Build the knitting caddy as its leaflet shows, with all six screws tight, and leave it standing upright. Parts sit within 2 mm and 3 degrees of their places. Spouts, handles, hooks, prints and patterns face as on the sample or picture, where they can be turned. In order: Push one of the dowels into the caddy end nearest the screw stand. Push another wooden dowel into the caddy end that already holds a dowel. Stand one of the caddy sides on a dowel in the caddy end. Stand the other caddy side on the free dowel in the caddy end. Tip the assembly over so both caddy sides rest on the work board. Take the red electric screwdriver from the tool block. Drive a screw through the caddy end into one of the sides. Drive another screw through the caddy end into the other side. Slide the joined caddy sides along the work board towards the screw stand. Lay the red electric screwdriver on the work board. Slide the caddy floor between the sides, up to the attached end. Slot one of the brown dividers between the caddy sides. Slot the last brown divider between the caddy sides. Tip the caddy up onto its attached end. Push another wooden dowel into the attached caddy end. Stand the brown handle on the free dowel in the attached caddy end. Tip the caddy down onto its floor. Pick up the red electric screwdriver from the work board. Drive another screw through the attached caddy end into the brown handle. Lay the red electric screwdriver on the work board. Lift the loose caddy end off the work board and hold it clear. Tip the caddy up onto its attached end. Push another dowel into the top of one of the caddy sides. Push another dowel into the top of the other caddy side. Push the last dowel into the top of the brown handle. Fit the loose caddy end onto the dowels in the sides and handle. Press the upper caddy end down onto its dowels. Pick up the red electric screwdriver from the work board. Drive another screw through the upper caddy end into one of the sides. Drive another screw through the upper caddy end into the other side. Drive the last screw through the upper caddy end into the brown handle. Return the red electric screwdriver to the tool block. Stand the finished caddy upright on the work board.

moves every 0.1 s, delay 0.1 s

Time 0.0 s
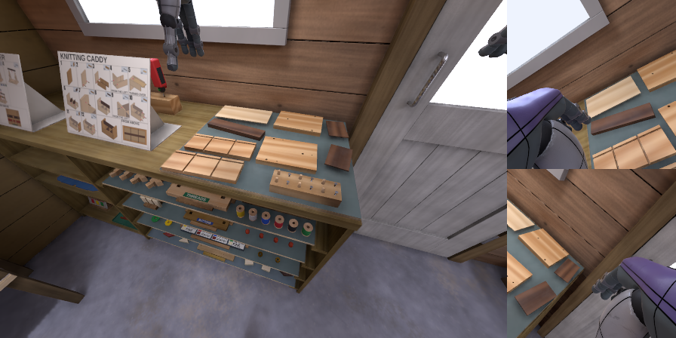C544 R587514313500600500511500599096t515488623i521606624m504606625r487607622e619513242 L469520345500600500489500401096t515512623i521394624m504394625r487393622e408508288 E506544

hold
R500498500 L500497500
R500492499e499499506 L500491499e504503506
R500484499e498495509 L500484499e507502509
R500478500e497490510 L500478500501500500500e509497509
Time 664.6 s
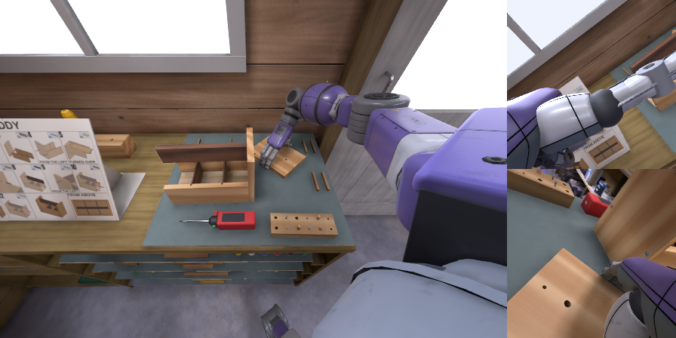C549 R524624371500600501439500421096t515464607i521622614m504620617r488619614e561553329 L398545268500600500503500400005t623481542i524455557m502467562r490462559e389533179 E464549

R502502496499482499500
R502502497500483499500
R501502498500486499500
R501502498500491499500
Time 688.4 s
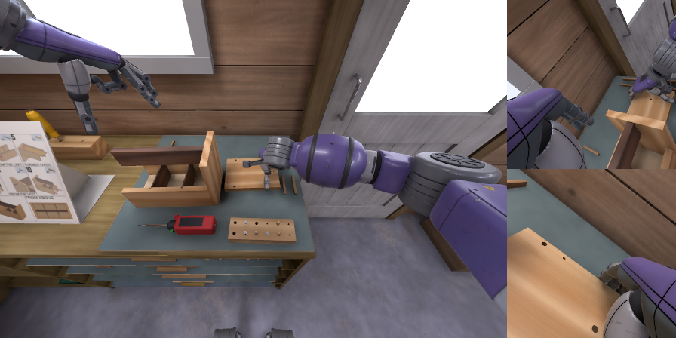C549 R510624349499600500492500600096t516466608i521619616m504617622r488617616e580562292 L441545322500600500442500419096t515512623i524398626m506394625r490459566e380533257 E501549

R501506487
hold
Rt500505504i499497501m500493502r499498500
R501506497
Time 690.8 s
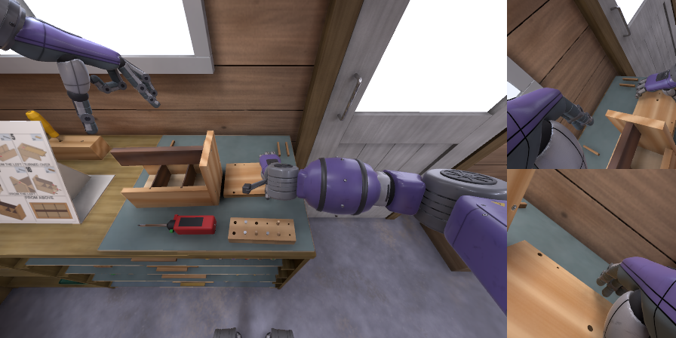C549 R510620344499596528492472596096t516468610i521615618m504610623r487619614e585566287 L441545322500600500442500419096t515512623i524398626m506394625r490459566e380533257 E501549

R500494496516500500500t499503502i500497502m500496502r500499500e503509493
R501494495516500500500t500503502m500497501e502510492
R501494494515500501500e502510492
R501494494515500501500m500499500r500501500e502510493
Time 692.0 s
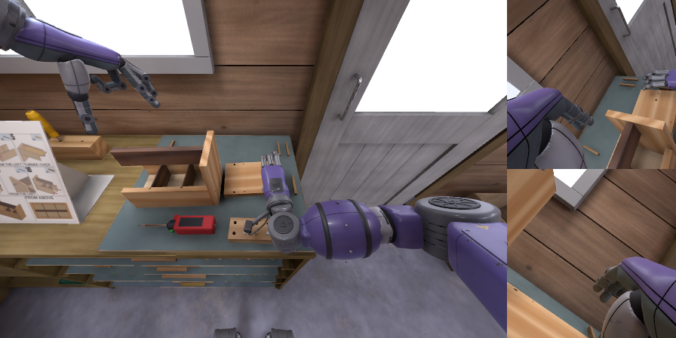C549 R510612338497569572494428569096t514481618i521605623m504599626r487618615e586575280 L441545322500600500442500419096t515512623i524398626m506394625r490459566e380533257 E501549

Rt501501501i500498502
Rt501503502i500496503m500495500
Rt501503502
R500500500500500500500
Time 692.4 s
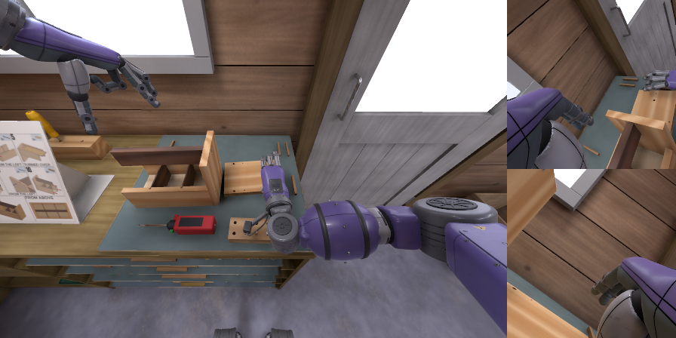C549 R510612338497569572494428569096t515485621i521600626m504594626r487618615e586576280 L441545322500600500442500419096t515512623i524398626m506394625r490459566e380533257 E501549

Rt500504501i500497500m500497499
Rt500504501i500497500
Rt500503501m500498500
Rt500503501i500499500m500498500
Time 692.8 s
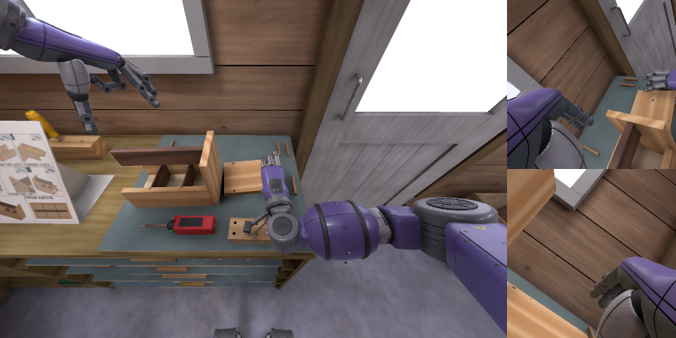C549 R510612338497569572494428569090t515489622i521596626m504591625r487618615e586576280 L441545322500600500442500419096t515512623i524398626m506394625r490459566e380533257 E501549

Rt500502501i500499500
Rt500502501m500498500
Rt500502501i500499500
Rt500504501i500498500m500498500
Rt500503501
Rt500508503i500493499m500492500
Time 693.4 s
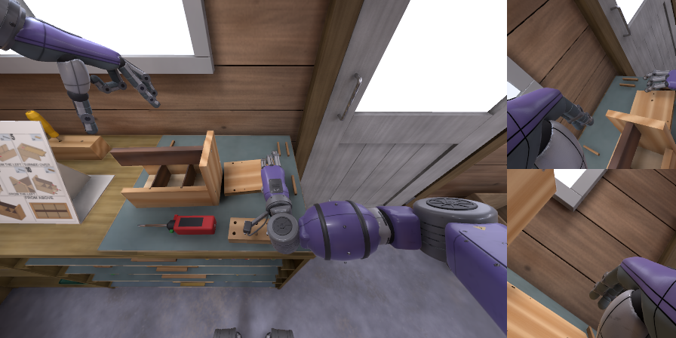C549 R510612338497569572494428569084t515492623i521594626m504588625r487618615e586576280 L441545322500600500442500419096t515512623i524398626m506394625r490459566e380533257 E501549

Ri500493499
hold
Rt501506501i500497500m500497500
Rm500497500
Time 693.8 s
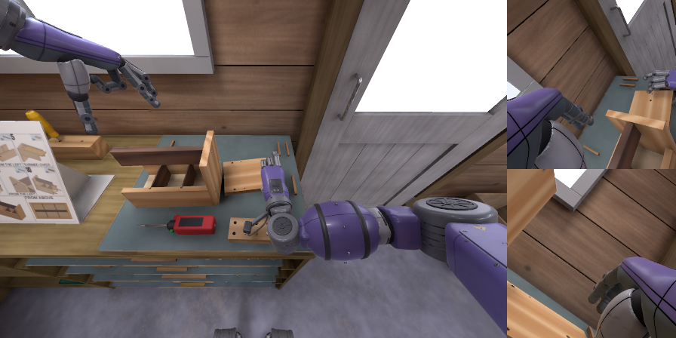C549 R510612338497569572494428569071t515497626i521587625m504581625r487618615e586576280 L441545322500600500442500419096t515512623i524398626m506394625r490459566e380533257 E501549

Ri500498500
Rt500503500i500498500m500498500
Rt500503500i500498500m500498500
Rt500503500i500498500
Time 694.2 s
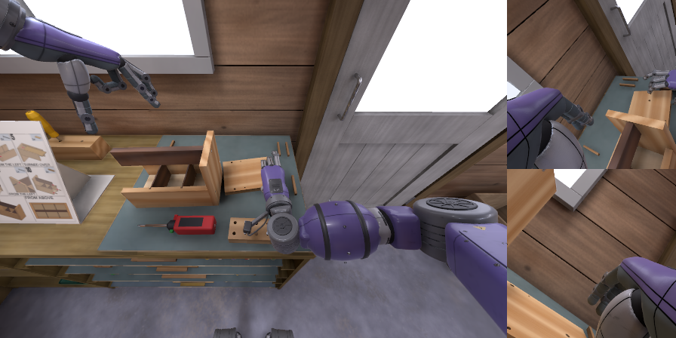C549 R510612338497569572494428569065t515501626i521584625m504578625r487618615e586576280 L441545322500600500442500419096t515512623i524398626m506394625r490459566e380533257 E501549

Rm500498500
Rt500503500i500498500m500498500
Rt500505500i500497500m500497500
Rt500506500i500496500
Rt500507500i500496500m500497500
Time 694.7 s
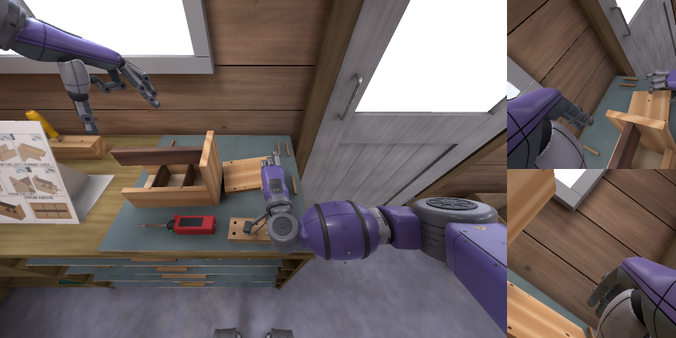C549 R510612338497569572494428569055t515507626i521580625m504574625r487618615e586576280 L441545322500600500442500419096t515512623i524398626m506394625r490459566e380533257 E501549

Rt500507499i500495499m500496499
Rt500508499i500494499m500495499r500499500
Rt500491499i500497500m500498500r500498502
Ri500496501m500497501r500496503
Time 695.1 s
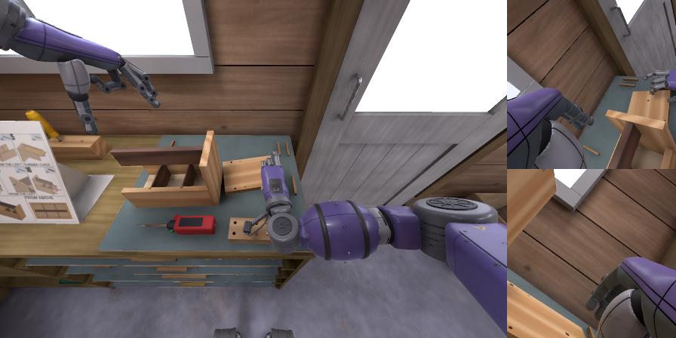C549 R510612338497569572494428569043t515513625i521574625m504569624r487617615e586576280 L441545322500600500442500419096t515512623i524398626m506394625r490459566e380533257 E501549

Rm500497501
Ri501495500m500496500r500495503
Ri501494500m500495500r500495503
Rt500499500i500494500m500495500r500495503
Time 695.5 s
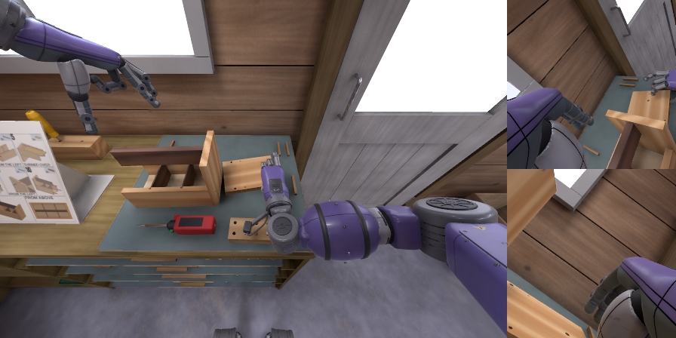C549 R510612338497569572494428569050t515502625i521570625m504565625r487611619e586576280 L441545322500600500442500419096t515512623i524398626m506394625r490459566e380533257 E501549

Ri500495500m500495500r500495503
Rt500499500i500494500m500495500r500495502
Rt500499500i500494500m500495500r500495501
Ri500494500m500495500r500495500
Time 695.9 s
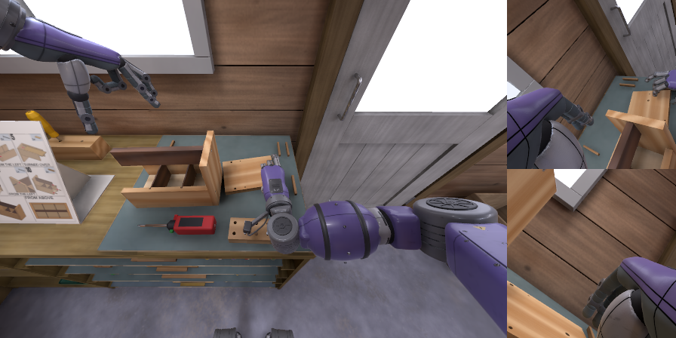C549 R510612338497569572494428569044t515501625i521562626m504559625r488605622e586576280 L441545322500600500442500419096t515512623i524398626m506394625r490459566e380533257 E501549

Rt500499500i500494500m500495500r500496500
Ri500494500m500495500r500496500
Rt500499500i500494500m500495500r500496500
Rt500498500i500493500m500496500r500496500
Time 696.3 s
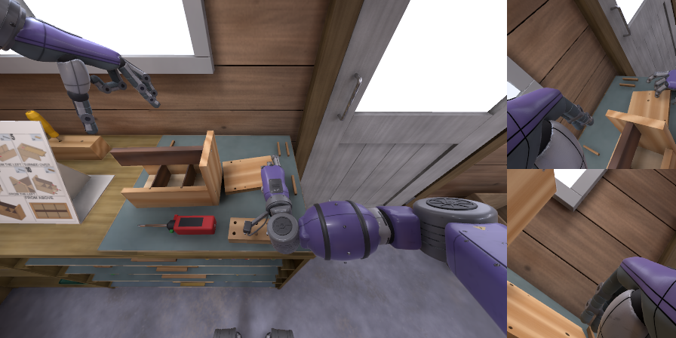C549 R510612338497569572494428569038t515501625i521555626m504553625r488600622e586576280 L441545322500600500442500419096t515512623i524398626m506394625r490459566e380533257 E501549

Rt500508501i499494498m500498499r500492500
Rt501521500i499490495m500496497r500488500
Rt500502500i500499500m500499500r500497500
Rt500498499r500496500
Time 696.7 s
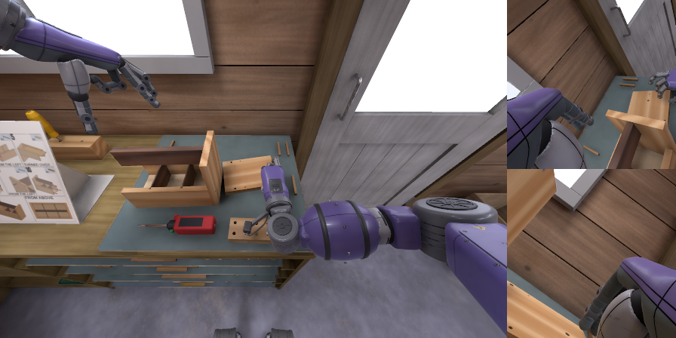C549 R510612338497569572494428569019t515513625i520546623m504549624r488589622e586576280 L441545322500600500442500419096t515512623i524398626m506394625r490459566e380533257 E501549

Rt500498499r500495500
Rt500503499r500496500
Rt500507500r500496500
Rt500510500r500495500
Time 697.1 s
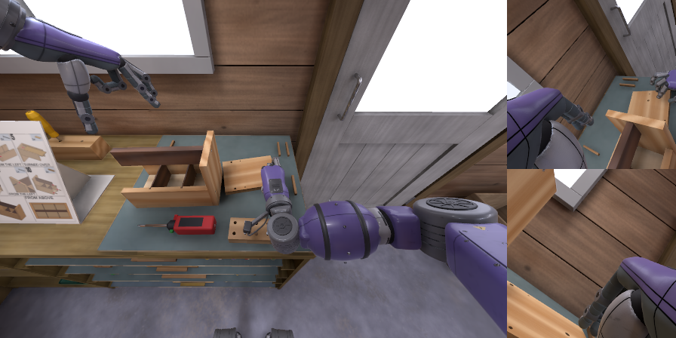C549 R510612338497569572494428569024t515511624i521550626m504550625r488586622e586576280 L441545322500600500442500419096t515512623i524398626m506394625r490459566e380533257 E501549

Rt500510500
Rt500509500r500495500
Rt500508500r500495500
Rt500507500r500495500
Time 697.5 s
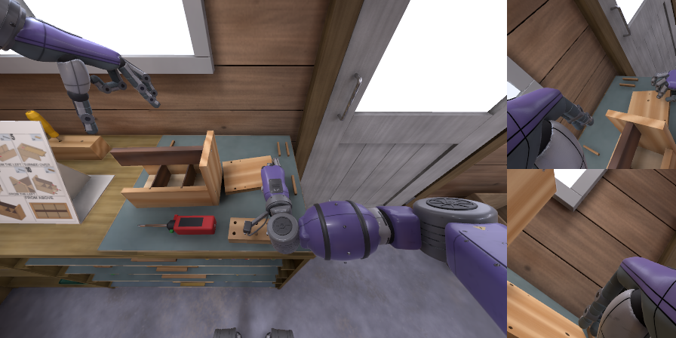C549 R510612338497569572494428569013t515522625i521550626m504550625r488580622e586576280 L441545322500600500442500419096t515512623i524398626m506394625r490459566e380533257 E501549

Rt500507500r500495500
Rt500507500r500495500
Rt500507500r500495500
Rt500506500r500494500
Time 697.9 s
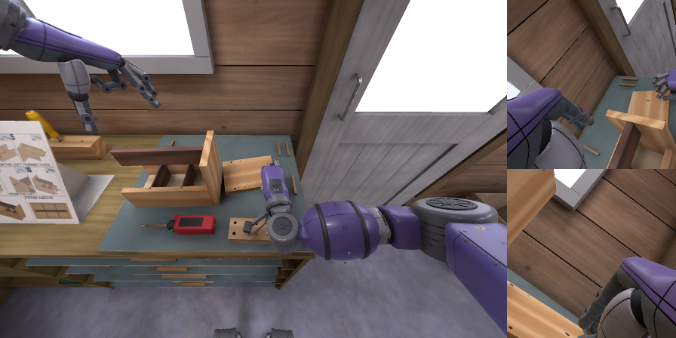C549 R510612338497569572494428569004t515531625i521550626m504550625r488574622e586576280 L441545322500600500442500419096t515512623i524398626m506394625r490459566e380533257 E501549

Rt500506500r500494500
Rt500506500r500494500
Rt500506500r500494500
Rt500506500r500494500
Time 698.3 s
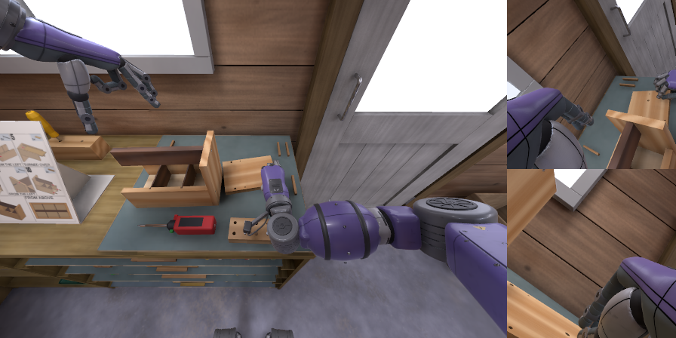C549 R510612338497569572494428569000t515537625i521550626m504550625r488566622e586576280 L441545322500600500442500419096t515512623i524398626m506394625r490459566e380533257 E501549

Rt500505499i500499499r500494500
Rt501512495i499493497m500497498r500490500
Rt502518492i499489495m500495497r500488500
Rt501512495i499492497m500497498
